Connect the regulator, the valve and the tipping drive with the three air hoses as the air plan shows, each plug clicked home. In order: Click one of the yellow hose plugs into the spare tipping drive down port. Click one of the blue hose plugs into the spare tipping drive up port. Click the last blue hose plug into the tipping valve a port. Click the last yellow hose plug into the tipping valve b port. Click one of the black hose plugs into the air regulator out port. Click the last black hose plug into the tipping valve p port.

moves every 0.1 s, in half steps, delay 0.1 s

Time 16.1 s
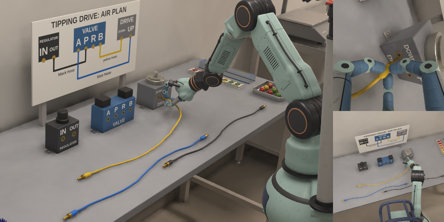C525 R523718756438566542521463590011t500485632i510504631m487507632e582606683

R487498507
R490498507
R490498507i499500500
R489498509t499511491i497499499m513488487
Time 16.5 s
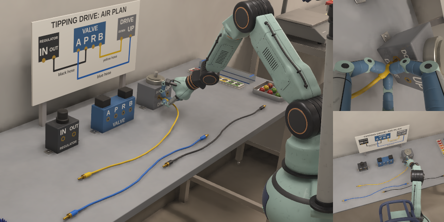C525 R520718758438567541520463591011t500485632i510504632m487506632e581607683

R489498509t499512491i496498498m514488486
R490498507t499512491
Rt499512491
Ri497498498
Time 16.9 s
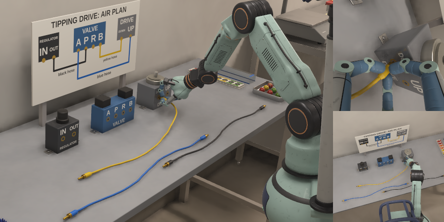C525 R518718759438567541520463591011t500485632i509504631m486506632e580608684

hold
hold
Rt500506496i499499500m508494494
R499500501t500500501i500500501m501500500
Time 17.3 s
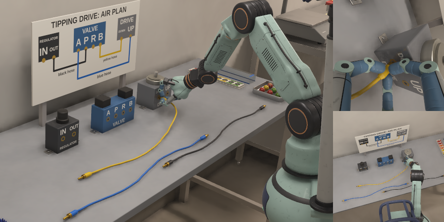C525 R518718759438567541520463591010t500485632i509504631m486506632e580608684

R500500500t500498500i502501500m498501500
Rt500496500i504503500m496502500
R501502499503500503500t500496500i504503500
R503504497506502508500t500497500i504502501
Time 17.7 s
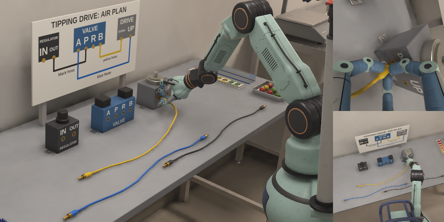C525 R518717759438567541520463591012t500484633i509504631m485507633e580608684

R506504497510502515500t500499500i504502501m499500500
R508504497513504521500i504502501m501501500
R511506494517506525500i504503501
R511506494520504528500
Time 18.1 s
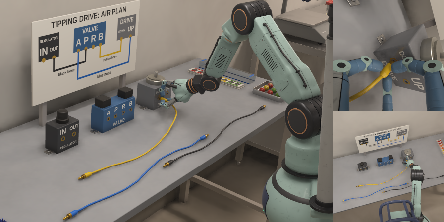C525 R519718759432557546526459588020t500481632i514507632m482508632e580610685

R510506496521504527500m500501500
R510506496519504524500m500501500
R507504496513504518500
R506504497509502511500
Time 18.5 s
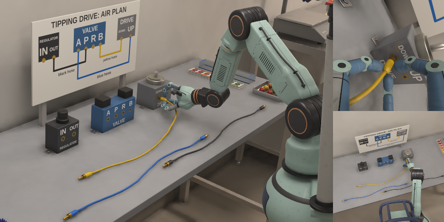C525 R521719758425535555537453580022t500481632i516509632m483509632e579616690

hold
R500500500501500501500
hold
R499500499
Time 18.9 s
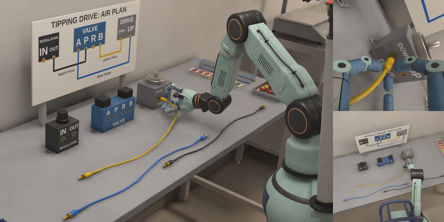C525 R522719757424529558540452578022t500481632i517509632m483509632e578619691

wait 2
R497500500t500505500i496498500m504498500
R494500497
Rt500505500i496498500m504498500
Rt500504500i496498500m504498500
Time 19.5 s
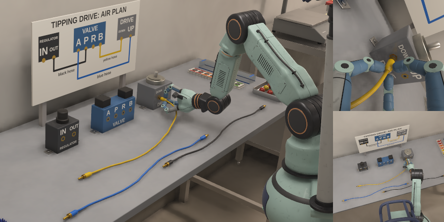C525 R521719757424529557540452578015t500485632i514508632m486508632e578619691

R499498504t500504500i496498500m504498500
R497494506t500504500i496498500m504498500
R494496506t500499500i496498500m504497500
R494498506t500503498i495497497m505497497
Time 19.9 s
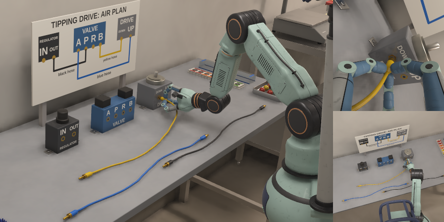C525 R521718757424529557540452578009t500488633i510506633m489506633e578619691

R490500507t500511492i486492488m514492488
R487500510t500518486i479488478m522488478
R486500511t500520485i477487476m524487476
R483500511i477487477
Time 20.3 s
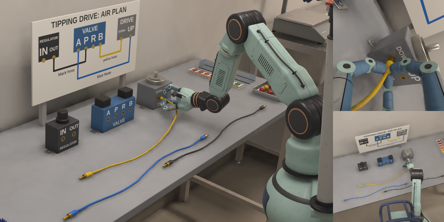C525 R520718758424530558540452578009t500487632i510506632m489505632e578619691

R482500513t500519485
R482500513
R487500510
hold
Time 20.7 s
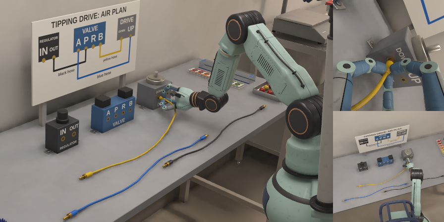C525 R519718759424530557540452578009t500487632i510506632m489505632e577620691

hold
R492500506
R496500501
R500500500
R503500497
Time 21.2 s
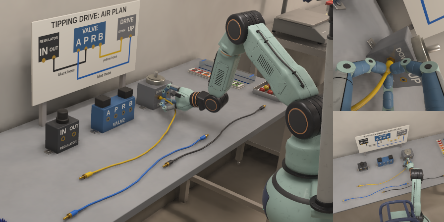C525 R519718759424529557540452578008t500487633i510506632m489505632e577619691

R503500497
R503500497
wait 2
R504500496t500510493i487492489m514492489
Rt500499500i499500500m501500500
R507500496t500498500i502501500m498501500
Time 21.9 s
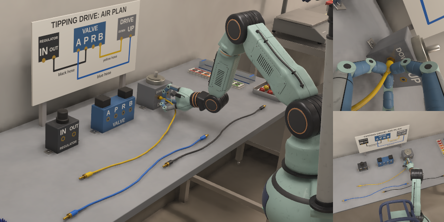C525 R519718759424529558540452578008t500487633i510506632m489506633e577619691

R507498496t500495500i504502500m496502500
R507490496497500497500t500489501i510506500m490506500
R508478494494500494500t500491500i509505500m492505500
R511466489493502490500t500495499
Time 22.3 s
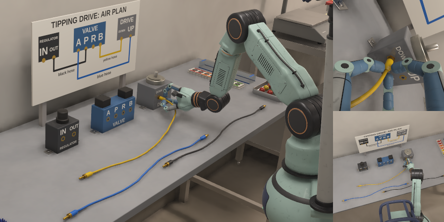C525 R521717758424530557540452578017t500482633i513508632m486508633e578618690

R515458481491506489500t500499499
R520460469490514487500
R522470460489524486500
R522480457489530489500
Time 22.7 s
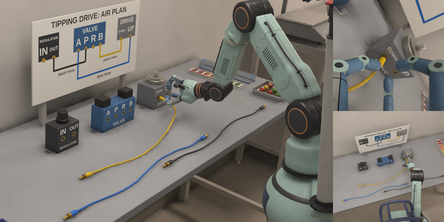C525 R524709753430540559541454579030t500477633i519512632m480511633e581605682

R521488453489534489500
R521492453490534490500
R521492453489534492500
R521494456489534492500
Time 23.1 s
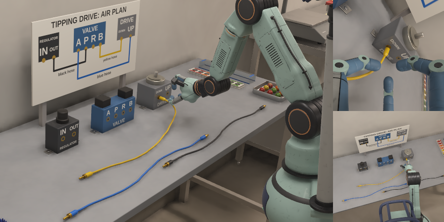C525 R529706745446549569553457573030t500477633i520512632m480511633e580596668

R519498455490536493500
R519500455489536494500
R521502456486536494500
R521506456487536496500
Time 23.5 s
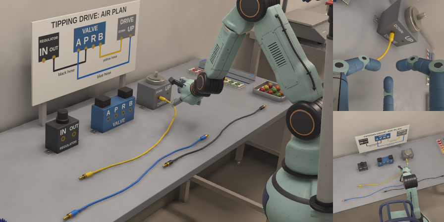C525 R534705734470558576570460559030t500477633i520512632m480511633e579591658

R521508456487534496500
R519510457487534496500
R519514457487536496500
R521516459487536499500
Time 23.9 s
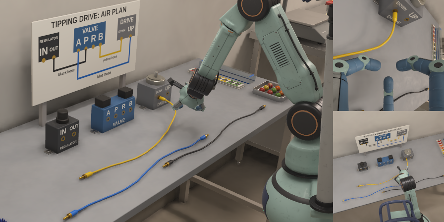C525 R539707724491566575582463543030t500477633i520512632m480511633e578589651

R521518459487534499500
R521520459487534499500
R519522457486534500500
R521522459486534503500
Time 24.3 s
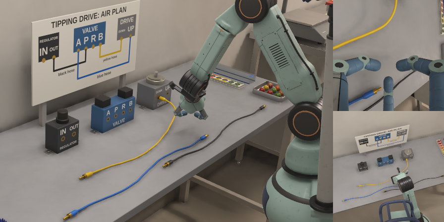C525 R545711715510572568591466523030t500477633i520512632m480511633e575590649

R521524459487534504500
R519524460489534503500
R519522460489534503500
R518522462487530504500
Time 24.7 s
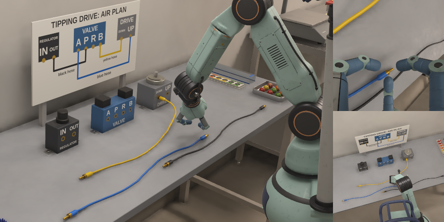C525 R549716705524579557595470502030t500477633i520512632m480511633e572591648

R515518467490526504500
R511512477493520504500
R508508486496512501500
R506504494497506500500
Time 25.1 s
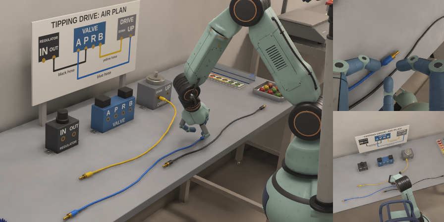C525 R553720698531583546595473485030t500477633i520512632m480511633e571592648

R501502499
hold
hold
R506506508
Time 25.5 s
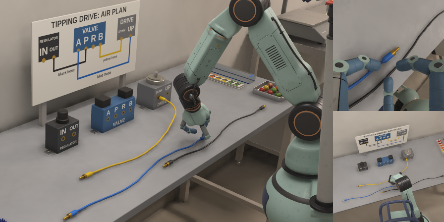C525 R554721697532584544595473483030t500477633i520512632m480511633e571592648

R511512520500502500500
R514520525
R513526527
R499524524501492501500
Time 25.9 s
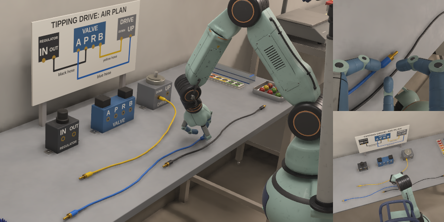C525 R556723700533584543594473482030t500477633i520512632m480511633e570594651

R483516520501484501500
R473506516500478500500
R470502516500476500500
R476500516500482500500
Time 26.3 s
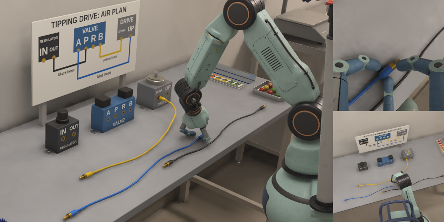C525 R553727705528584547596473492030t500477633i520512632m480511633e568597653

R485500510500488500500
R493500504
R499500501501498501500
R500500500
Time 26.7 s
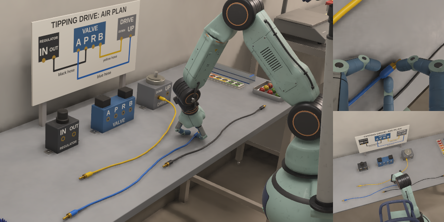C525 R549727707523584549596472501030t500477633i520512632m480511633e568597654

hold
hold
R503504500500502500500
R507508499500504500500
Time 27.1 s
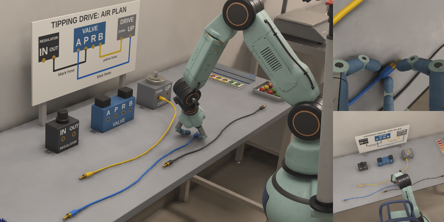C525 R549727707523584550596473501030t500477633i520512632m480511633e568597654

R508510500500504500500
R508510500500504500500
hold
hold
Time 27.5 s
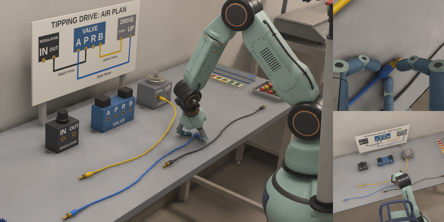C525 R550729707524584549596473499029t500477632i520512632m481511632e567598654

R503506500
hold
hold
Rt500506501i496497500m503498501
hold
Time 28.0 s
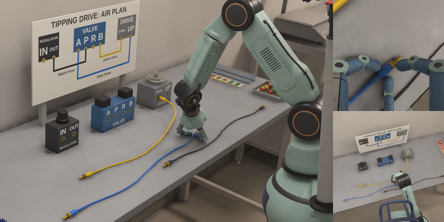C525 R551729707524584549597474498029t500477632i520512632m482511632e567598654

Rm504497500
Rt500504500i496498500m504497500
Rt500504500i496498500m504497500
Rt500504500i496498500m504497500
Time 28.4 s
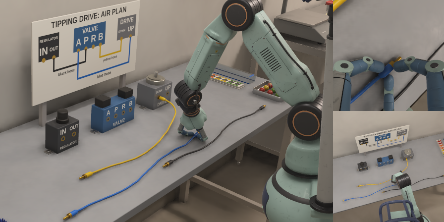C525 R551729707524584549596474498018t500483633i516509632m486509632e567598655

Rt500499499i499499499m501499499
Rt500501498i496498497m503498497
Ri495497497m504497497
Ri495498498m503498498
Rt500502499i497499499
Ri498499500
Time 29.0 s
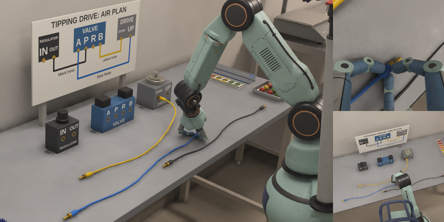C525 R551729707524584549596473498013t500485632i512507631m488508632e567598655

hold
Rt500503498m504497497
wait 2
R500502500503500497500t500504498i497498499m505495496
R500500500508500494500t500505497i495497498m506494494
R499498499517500491500t500506497i494496498m508494494
R497492497524500487500t500507496m509493493
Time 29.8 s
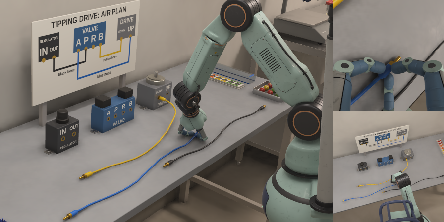C525 R551729707526582551596471497012t500485632i512506631m488508632e566599654

R497480497527500487500
R499468499525500488500t500508495m510492492
R501450499517500491500
R499438501511496494500m510491491
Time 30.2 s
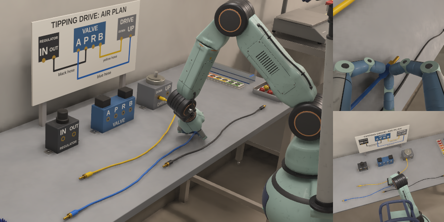C525 R551724707533568565593464491010t500485632i509505630m488508632e561602650

R496440518508486497500
R492448537508476500500i497499499
R491464550507470504500
R489478557506466506500m510490490
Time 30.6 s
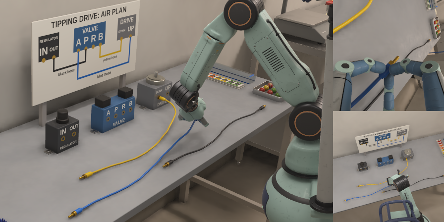C525 R550711711527563573593462498010t500486632i509505630m488508632e568594647

R489488557503464506500t500509493i496498498m511489488
R488494558503462506500t500511492i494497497m513488487
R486498557501462507500
R488500555500462506500i495497498m513487486
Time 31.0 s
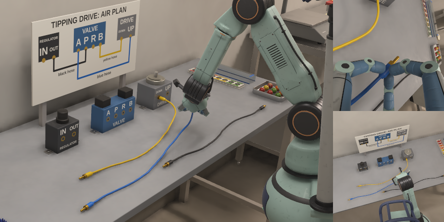C525 R546708724504561579591466521010t500486632i509505629m488508632e574591652

R488498555500462506500
R486498557499462507500
R485500558499462507500i497498500
R484500557499464507500
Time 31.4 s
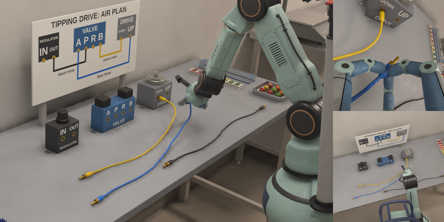C525 R543707736480561576583470547009t500485632i508504629m488507632e580591659

R484500557497464509500
R484500554496462507500
R484502554497462506500t500512491i498498501m514487485
R485504552497464506500
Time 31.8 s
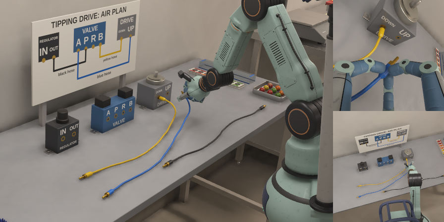C525 R539707748457561567569474568009t500485632i508504629m488507632e585593669

R488510552496462507500
R491518550494462506500i499499501
R498526545496466504500
R503530537496470504500
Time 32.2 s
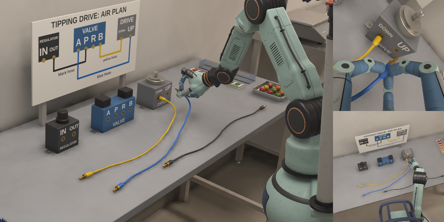C525 R535709759438560551548478585009t500485632i508504630m488507632e589600680

R506524525497476503500
R504514516499486501500t499510492i502500503m512487487
R501506507499494501500t499508493i503501502m510489489
Ri503501503
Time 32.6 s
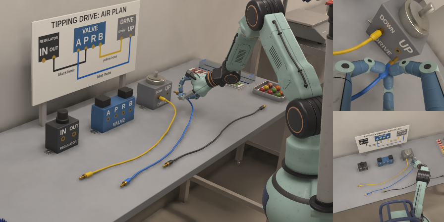C525 R536714765429560538533481592009t500485632i508504630m488507632e592607690

Rt499510492i502501502m511489488
R500500500m511489489
hold
hold
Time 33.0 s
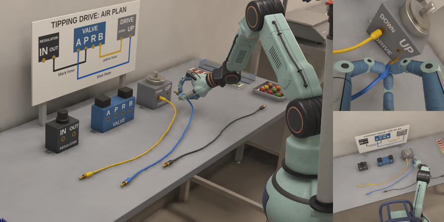C525 R536714765429560537533481593011t500485632i510505631m488507632e592608690

R497504503499498499500
R492508506497496494500
R486512509496496493500
R483514511494496492500
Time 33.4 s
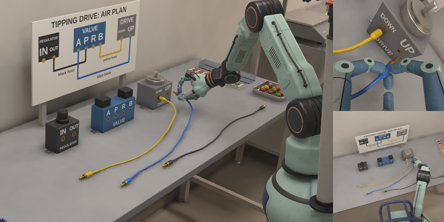C525 R535715766430562535531482593011t500485632i510505631m488507632e591608691

R485512513496496493500
R485506513497498497500t499509494
R487504510497498497500
R489502509
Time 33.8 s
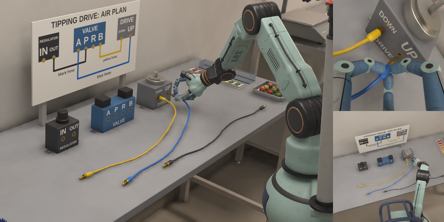C525 R532718768432566532528483595011t500486632i511505631m488507632e590612693

R489500509500500500500
R490500507
R490498507
R490498507
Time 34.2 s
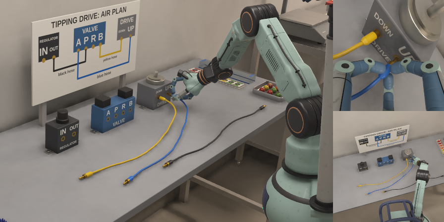C525 R529718770432566531527484595011t500486631i510505631m488507632e589613693

R490498507i498499500m512489488
R489498509t499510493i497498498m514488486
Rt499511492i495497497
R494500503
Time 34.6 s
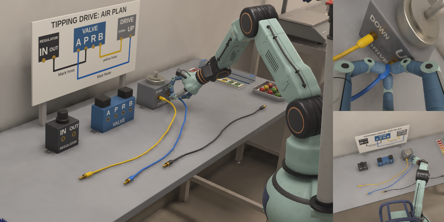C525 R528718771432567531527484595011t500486632i510505632m487506632e588614694

Rt499511492i497498499
hold
Rt499510493i498499500m514490487
Rt500505497i499499500m506495495
R499500501t500499500i501500500m499500500
Rt500497500i502501500m498501500
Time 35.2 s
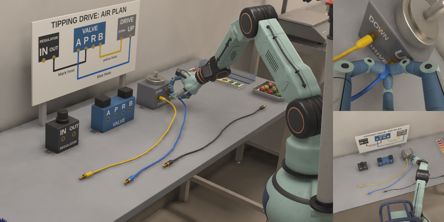C525 R528718771432566531528484595010t500485632i509505630m487506632e588614694

R500500500t500496500i504502500m497502500
R501502499503500503500
R503502497504502507500m498501500
R504502496507504513500i503502501
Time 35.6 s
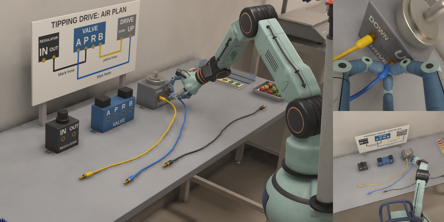C525 R528718771431565532528483595016t500482632i510505629m485508632e588614694

R506504494513506518500i504502501
R508504494519508524500i503502501
R511504494521510527500t500500501i503502502m500501501
R511504494520510528500
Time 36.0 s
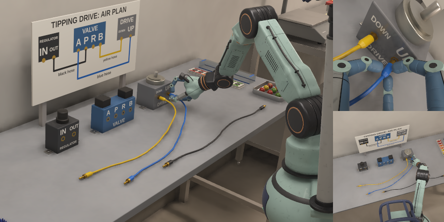C525 R529718770425553540534479592020t500481632i514508631m483508632e588615695

R508506494519508527500m500501500
R507504496516506521500i501501501
R504504496510504513500
R501502499506502506500
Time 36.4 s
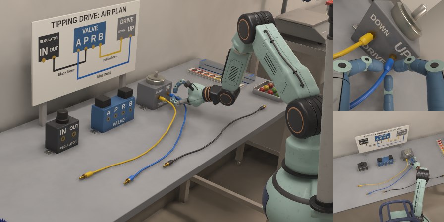C525 R531718769420532551544474586021t500481633i516509632m484509633e588621698

hold
R500500500
hold
Rt500503500i498499500m502499500
R499500499t500505500i495498500m504498500
R496500499t500505500
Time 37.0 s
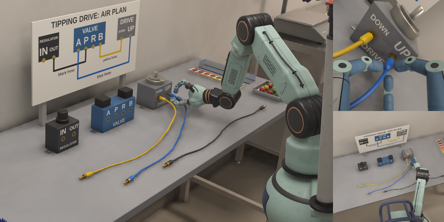C525 R531719769420529552545473585021t500482633i516509633m484509632e587622699

Rt500505500i495497500m504498500
Rt500504500i496497500m504498500
R499498501t500504500i496497500m504498500
R496496504t500499500i499500500m504498500
